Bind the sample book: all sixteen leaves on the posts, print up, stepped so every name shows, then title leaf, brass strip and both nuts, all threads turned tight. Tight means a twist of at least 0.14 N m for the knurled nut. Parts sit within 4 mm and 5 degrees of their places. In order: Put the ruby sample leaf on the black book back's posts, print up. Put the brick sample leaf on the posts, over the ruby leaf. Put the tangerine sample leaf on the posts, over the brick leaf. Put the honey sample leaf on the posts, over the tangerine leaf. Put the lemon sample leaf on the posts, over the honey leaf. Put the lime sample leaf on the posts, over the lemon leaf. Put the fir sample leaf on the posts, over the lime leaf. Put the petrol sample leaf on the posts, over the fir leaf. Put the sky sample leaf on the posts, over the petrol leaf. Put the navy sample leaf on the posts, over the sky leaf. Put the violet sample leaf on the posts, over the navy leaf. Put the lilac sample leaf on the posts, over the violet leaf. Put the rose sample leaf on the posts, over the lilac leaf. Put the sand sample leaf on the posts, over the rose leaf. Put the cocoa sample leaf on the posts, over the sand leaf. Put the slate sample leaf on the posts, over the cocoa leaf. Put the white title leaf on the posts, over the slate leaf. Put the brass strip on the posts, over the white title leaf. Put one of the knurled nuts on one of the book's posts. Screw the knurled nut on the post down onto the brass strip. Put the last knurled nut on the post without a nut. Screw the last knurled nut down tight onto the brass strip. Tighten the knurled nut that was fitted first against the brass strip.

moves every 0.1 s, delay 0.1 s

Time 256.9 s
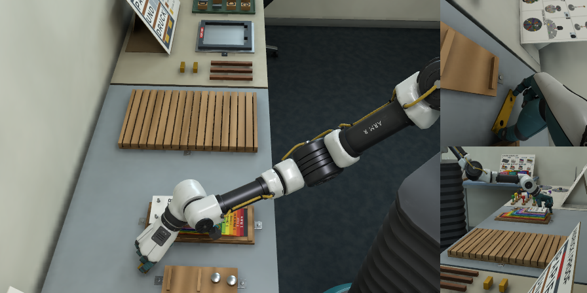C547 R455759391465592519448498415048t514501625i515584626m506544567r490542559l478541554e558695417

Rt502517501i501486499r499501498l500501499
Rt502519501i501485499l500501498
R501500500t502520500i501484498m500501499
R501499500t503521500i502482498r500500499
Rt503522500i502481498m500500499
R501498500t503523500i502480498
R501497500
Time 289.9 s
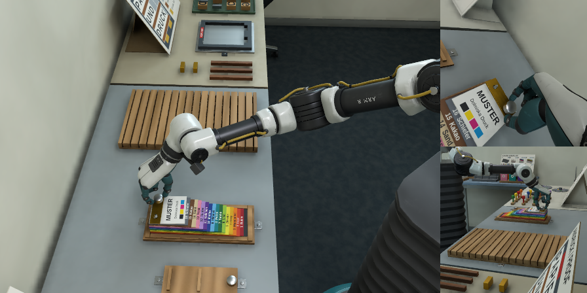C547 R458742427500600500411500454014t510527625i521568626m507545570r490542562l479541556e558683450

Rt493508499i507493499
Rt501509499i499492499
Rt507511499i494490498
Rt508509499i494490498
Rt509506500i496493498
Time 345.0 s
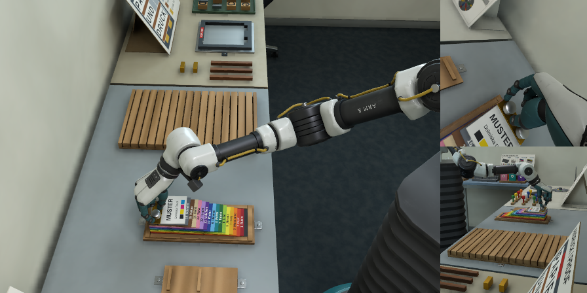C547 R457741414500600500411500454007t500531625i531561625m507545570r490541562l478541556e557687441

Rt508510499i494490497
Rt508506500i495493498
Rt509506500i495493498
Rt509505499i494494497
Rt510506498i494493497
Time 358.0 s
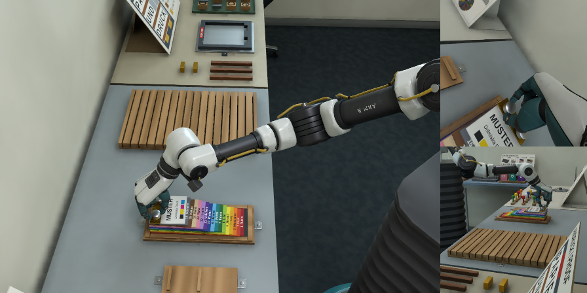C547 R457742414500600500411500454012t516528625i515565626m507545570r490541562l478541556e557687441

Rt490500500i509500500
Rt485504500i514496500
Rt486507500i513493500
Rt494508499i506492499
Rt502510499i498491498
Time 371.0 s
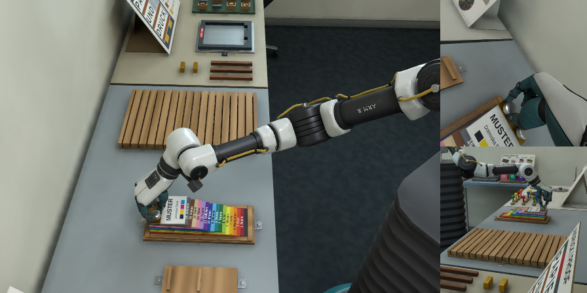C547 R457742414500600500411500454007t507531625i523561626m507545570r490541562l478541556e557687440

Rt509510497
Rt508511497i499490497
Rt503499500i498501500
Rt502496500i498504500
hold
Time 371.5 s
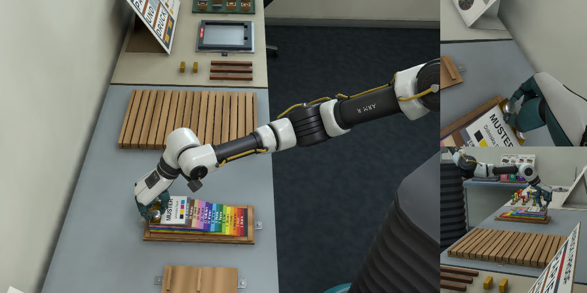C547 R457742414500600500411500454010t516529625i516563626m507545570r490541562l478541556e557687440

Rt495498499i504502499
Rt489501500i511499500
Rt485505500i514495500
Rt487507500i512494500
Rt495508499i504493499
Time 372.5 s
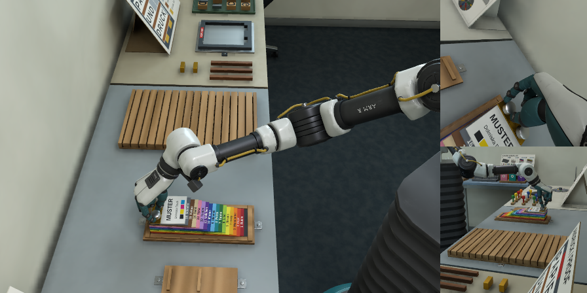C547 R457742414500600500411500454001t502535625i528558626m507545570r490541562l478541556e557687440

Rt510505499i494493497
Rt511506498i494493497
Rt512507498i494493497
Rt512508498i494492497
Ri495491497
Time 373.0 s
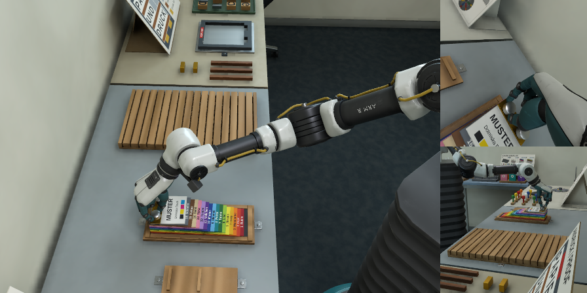C547 R457742414500600500411500454007t507531625i522562626m507545570r490541562l478541556e557687440

Rt509510497
Rt505500499i497500499
Rt504497499i498502499
Rt503496500i499504500
R502498499t499497500i502503500
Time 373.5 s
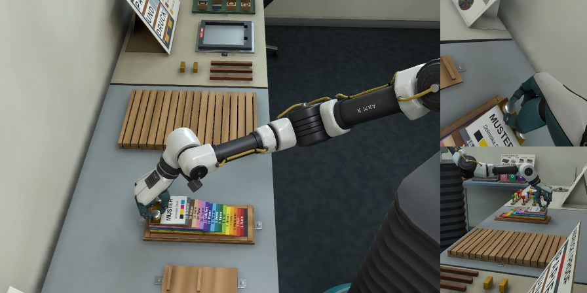C547 R457742414500600500411500454012t516527625i515565626m507545570r490541562l478541556e557687440

Rt491500500i508500500
Rt485504500i513496500
Rt485507500i513493500
Rt492508500i507493500
Rt501509500i500492499
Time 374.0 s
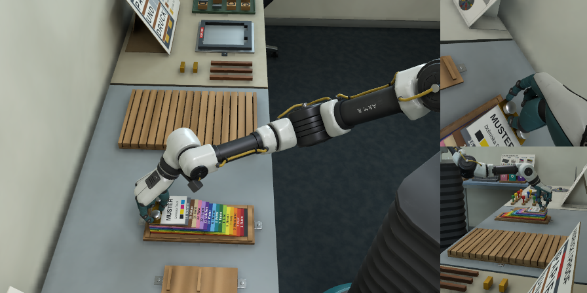C547 R457742414500600500411500454011t502528625i528564626m507545570r490541562l478541556e557687440

Rt507510499i495490498
Rt508510499i494490497
Rt509506500i495492498
Rt509505499i495493497
Rt510506499i495493497
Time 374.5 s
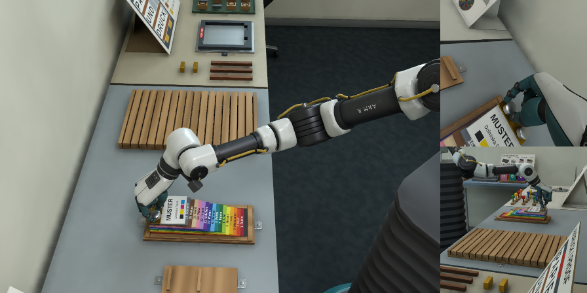C547 R457742414500600500411500454002t502535625i528559626m507545570r490541562l478541556e557687440

Rt510506498i494493497
Rt511507498i494492497
Rt511508497i494492496
Rt510509497i494491496
Rt509510497i496490497
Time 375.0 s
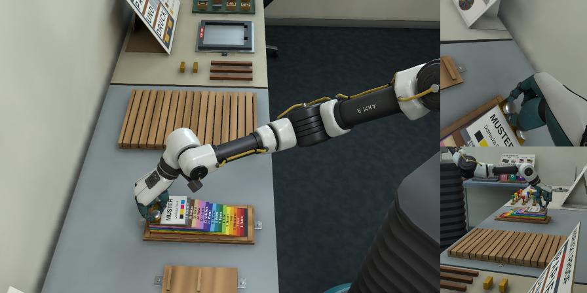C547 R457742414500600500411500454008t510530625i521562626m507545570r490541562l478541556e557687440

hold
Rt502498500i499501500
Rt501495500i499504500
Rt500496500
Rt494498500i505502500
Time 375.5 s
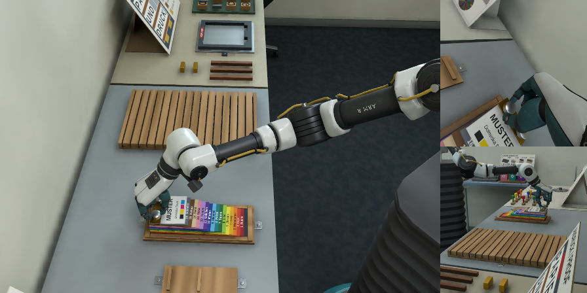C547 R457742414500600500411500454013t517527625i515565626m507545570r490541562l478541556e557687440

Rt487502500i511498500
Rt484506500i514494500
Rt489508499i510493499
Rt497509499i503492499
Rt505510499i497491498
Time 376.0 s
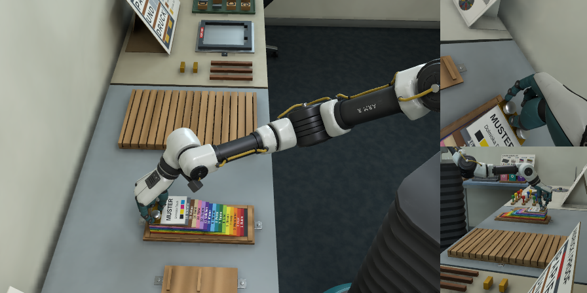C547 R457742414500600500411500454008t501530625i529562626m507545570r490541562l478541556e557687440

Rt508510499i494490497
Rt509506500i495492498
Ri496493498
Rt509505499i495493497
Rt510505499i494493497
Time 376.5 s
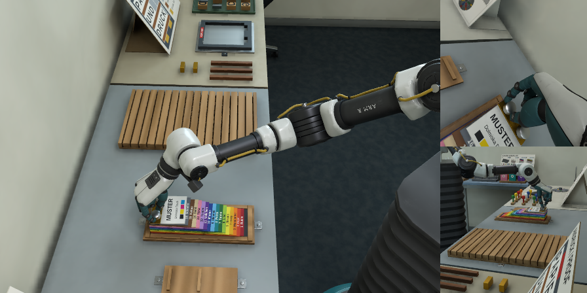C547 R457742414500600500411500454002t503535625i528558626m507545570r490541562l478541556e557687440

Rt511506498i494493497
Rt511507498i494492497
Rt511508497i494492497
Rt510509497i495491497
hold
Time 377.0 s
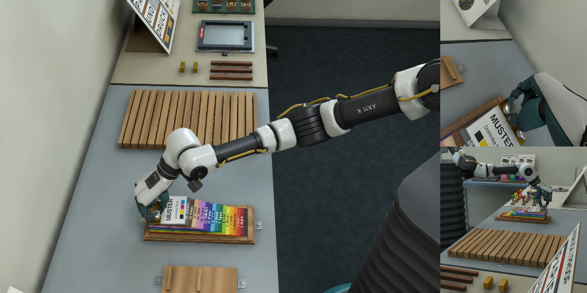C547 R457742414500600500411500454009t511530625i519562626m507545570r490541562l478541556e557687440

Rt504500500i498501500
Rt502497500i499504500
Rt502496500i499504500
Rt497497500i503503500
Rt490500500i509500500
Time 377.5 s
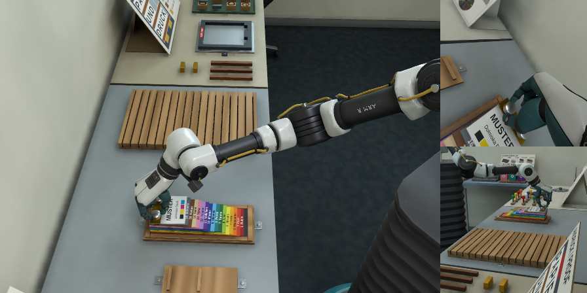C547 R457742414500600500411500454014t517526625i515566626m507545570r490541562l478541556e557687440

Rt485505500i514496500
Rt486507500i513493500
Rt494508499i506492499
Rt502509499i498491498
Rt508510499i494490497
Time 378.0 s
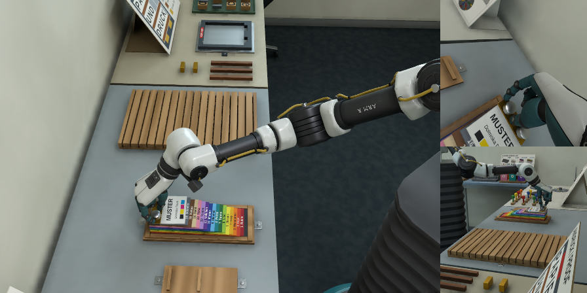C547 R457742414500600500411500454006t500531625i531561626m507545570r490541562l478541556e557687440

Rt509506500i494492498
hold
Rt508506499
Rt509506499i495493497
Rt510506498i494493497
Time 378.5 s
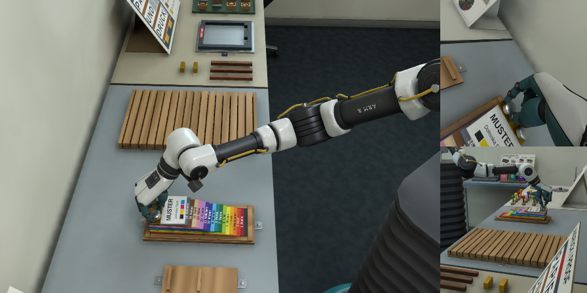C547 R457742414500600500411500454003t504534625i527559626m507545570r490541562l478541556e557687440

Rt511506498i493493497
Rt511508498i493492497
Rt511509497
Ri497490497
Rt505500499i498500499
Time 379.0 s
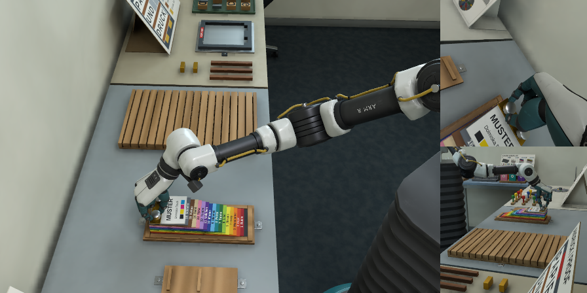C547 R457742414500600500411500454010t512529625i518563626m507545570r490541562l478541556e557687440

Rt503498500i498502500
Rt502496500i499504500
Rt499497500i501503500
Rt493499500i507501500
Rt486503500i512497500
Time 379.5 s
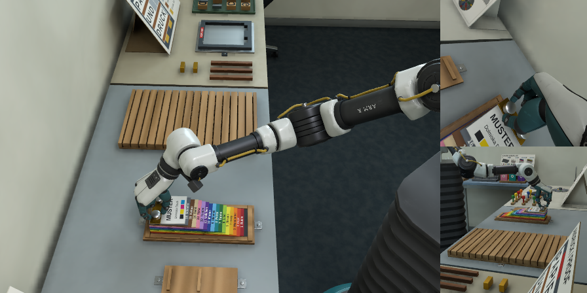C547 R457742414500600500411500454015t517525625i515567626m507545570r490541562l478541556e557687440

Rt485507500i514494500
Rt491508499i509493499
Rt499509500i501492499
Rt506510499i496490498
Rt508510499i494490497
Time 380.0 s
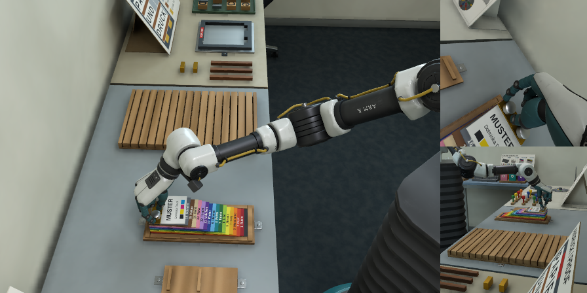C547 R457742414500600500411500454004t501533625i531559625m507545570r490541562l478541556e557687440

Rt509506500i495492498
Rt509505499i495493497
Rt509505499i494493497
Rt510506498i494493497
Rt511506498i494493497
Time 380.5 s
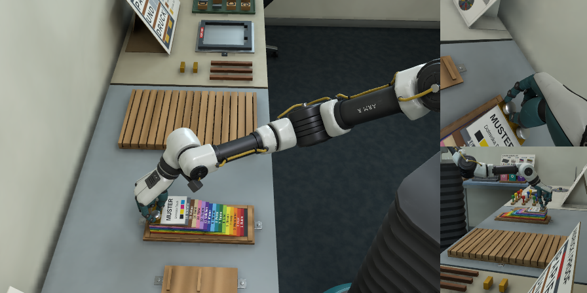C547 R457742414500600500411500454004t504533625i527560626m507545570r490541562l478541556e557687440

Rt511507498i494492497
Rt511509498i494491497
Rt510510497i495490497
Rt509511497
Rt504499499i498500499
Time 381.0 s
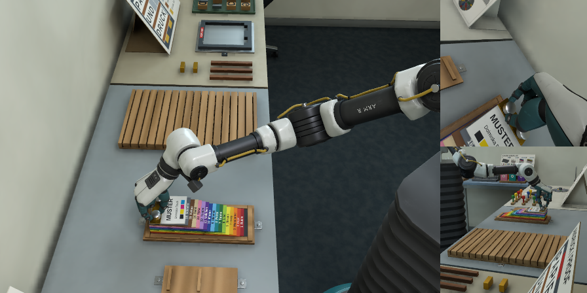C547 R457742414500600500411500454010t513529625i517563626m507545570r490541562l478541556e557687440

Rt502496500i499503500
R502498499i500503500
Rt496498500i504502500
Rt489501500i510499500
Rt485505500i514495500
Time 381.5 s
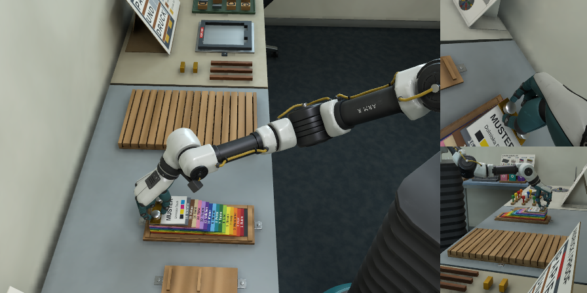C547 R457742414500600500411500454015t515525625i516567626m507545570r490541562l478541556e557687440

Rt487507500i512493500
Rt496508500i505492499
Rt504510499i498491498
Rt508511499i494490497
Rt509507500
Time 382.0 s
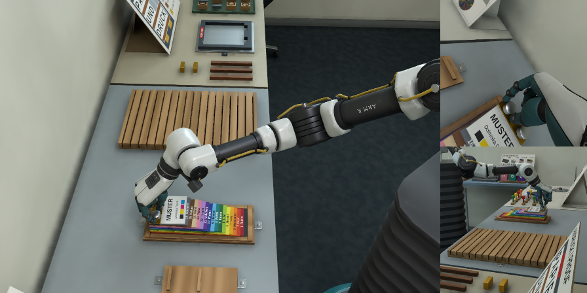C547 R457742414500600500411500454002t502534625i530558625m507545570r490541562l478541556e557687440

Rt509505500i495493498
Rt509505499i495493498
Rt509506498i494493497
Rt510507498i494493497
Rt510507497i493493496
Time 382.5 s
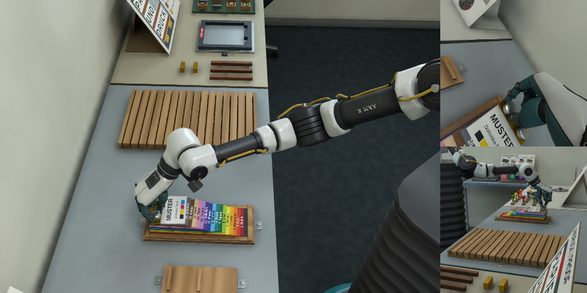C547 R457742414500600500411500454005t505532625i526559626m507545570r490541562l478541556e557687440

Rt511509497i494492497
Ri495491497
Rt508510497
Rt503500500i497500500
Rt502497500i498503500
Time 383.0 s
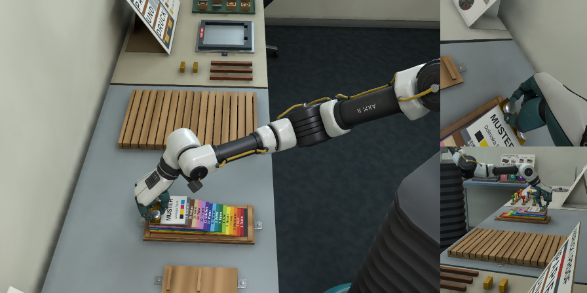C547 R457742414500600500411500454009t515529625i516563626m507545570r490541562l478541556e557687440

Rt501496500i499504500
Rt498497499i502503499
Rt491499500i508501500
Rt486504500i513497500
Rt485507500i513493500
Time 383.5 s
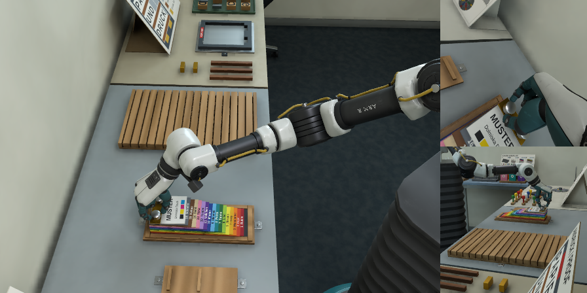C547 R457742414500600500411500454016t513525625i518567625m507545570r490541562l478541556e557687440

Rt492508500i507492500
Rt500509500i500492499
Rt507510499i495490498
Rt508510499i494490497
Rt509506500i495493498
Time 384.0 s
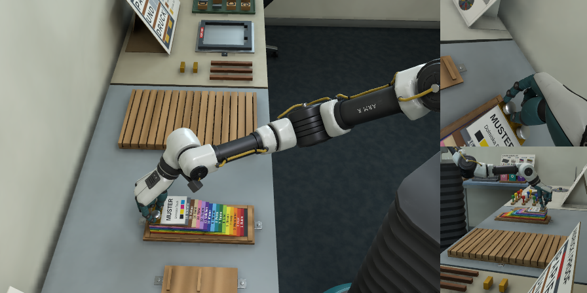C547 R457742414500600500411500454001t502535625i529558626m507545570r490541562l478541556e557687440

Rt509505499
Rt510505499i495493497
Rt510506498i494493497
Rt511506498i494493497
Rt511508497i494492496
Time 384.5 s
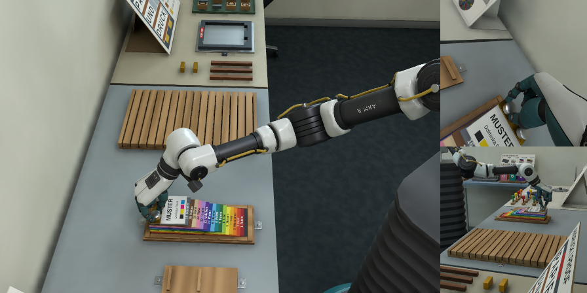C547 R457742414500600500411500454005t506532625i525560626m507545570r490541562l478541556e557687440

Rt511509497i495492496
Rt510510497i496491497
hold
Rt506498500i498502500
Rt505496500i499505500
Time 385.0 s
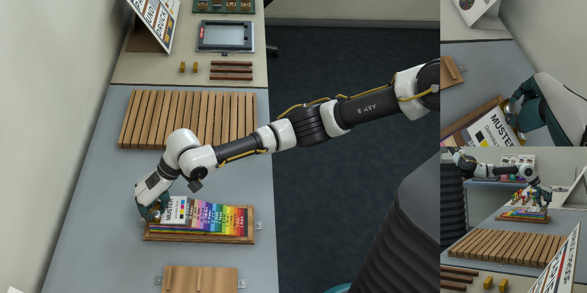C547 R457742413500600500411500454009t513529625i516563626m507545570r490541562l478541556e557687440

Rt502496500
Rt495498500i505502500
Rt487502500i511498500
Rt485506500i514494500
Rt489508500i510493500
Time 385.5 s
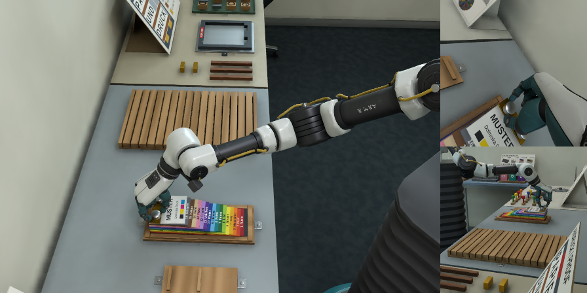C547 R457742414500600500411500454015t511525625i521567626m507545570r490541562l478541556e557687440

Rt497509500i503492499
Rt504510499i496490498
Rt508510499i494489498
Rt509506499i495493498
hold
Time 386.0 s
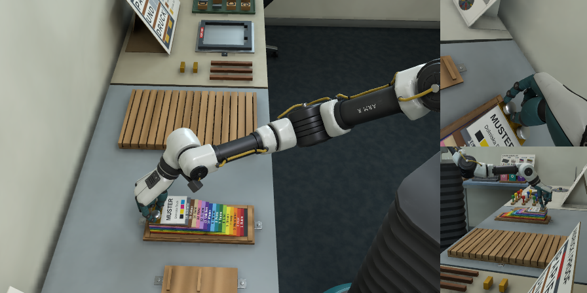C547 R457742414500600500411500454001t502535625i529557626m507545570r490541562l478541556e557687440

Rt510505499i495494497
Rt511505499i494494497
Rt512506499i493494497
R501498500t513506498i493494497
Rt514507498i494493497
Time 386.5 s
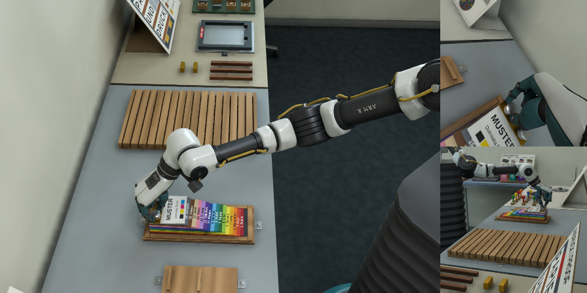C547 R457742413500600500411500454005t503533624i524559626m507545570r490541562l478541556e557687440

Rt515508498i495493497
Rt515510498
Rt509508499i499492498
Rt508501500i500498499
Rt508495500i499504500
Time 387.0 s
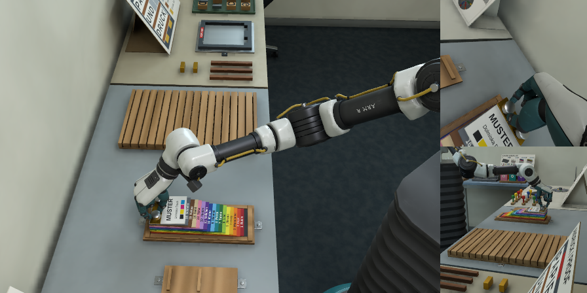C547 R457742414500600500411500454008t509531624i515562625m507545570r490541562l478541556e557687440

Rt508494500i499505500
hold
Rt500498500
Ri501500500
hold
Ri500501500m500500501r500500501l500500501
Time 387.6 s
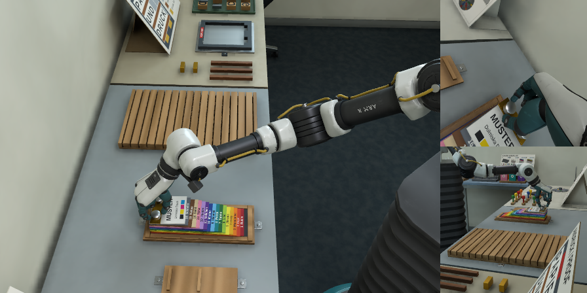C547 R457742414500600500411500454016t517525624i515568626m507545570r490541562l478541556e557687440

Rt499501500m499500502r500500502l501499503
hold
Rt499495500i500506500m499500502r500500502l501499503
Rt499494500
Rm500499501r500499501
Rr500499501
Rm500499501
R501496500500501500500
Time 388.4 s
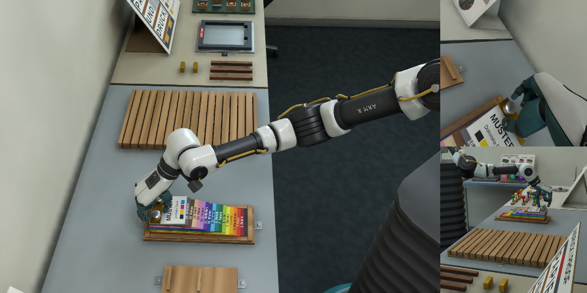C547 R457742414500600500411500454024t515520624i515574626m506544573r490540565l479539560e557687440

R501493499500503500500
R502489499500504501500
R502488498500505501500
R502489499500505500500
R502492499500504500500
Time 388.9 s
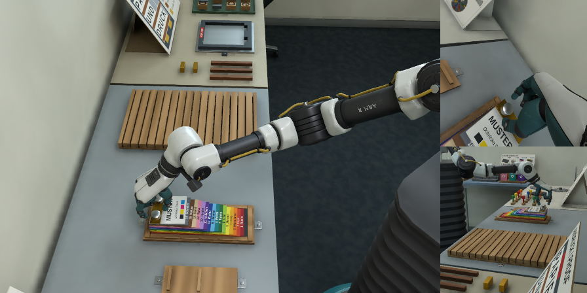C547 R457739413499600500408500460024t515519624i515574626m506544574r490540566l479539560e558687442

R501495500500502500500
R501497499
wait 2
Rt500499500i500502500m500500501
Rt500493501i501510501m500501510
Rt500482501i504519501m499513534
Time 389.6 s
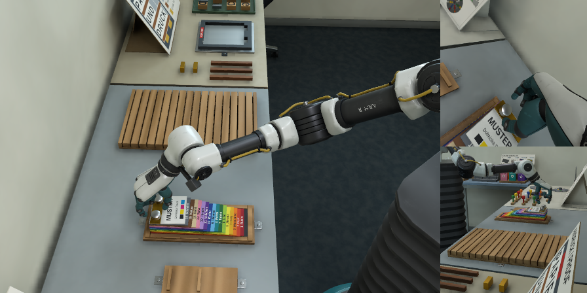C547 R457737413500600500407500462025t515519624i515575626m506544574r490540566l479539560e558687442

Rt500474500i504522500m498543548
Rt500476498i506520498m501557537
Ri505512497m502546515
Rm502524501
hold
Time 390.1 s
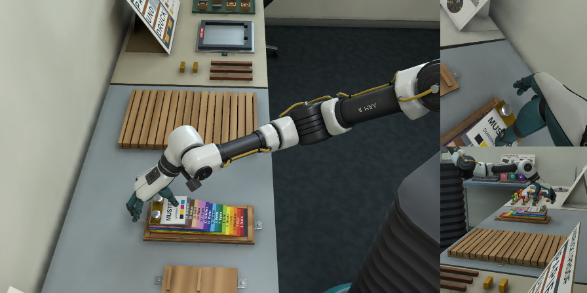C547 R457737413500600500407500462096t515489623i522603625m506598626r490540566l479539560e558687442

hold
hold
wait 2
Rt500516502i501491500m500488500
hold
Rt500513500i500491499m500488500
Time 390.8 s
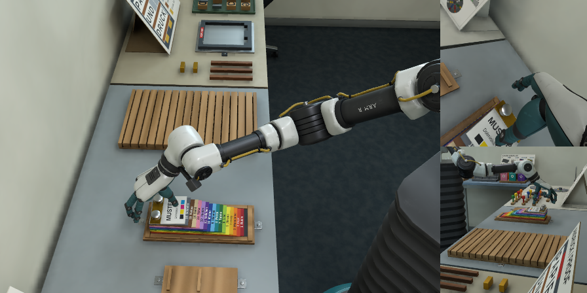C547 R457737413500600500407500462086t515496625i524596627m506599625r490540566l479539560e558687442

Rt500509499i500492499m500488500
Rt500511500i500489500m500488500
Rt500514500i500488500m500488500
Rt500512500i500488500m500488500
Rt500509500i500489500m500489500
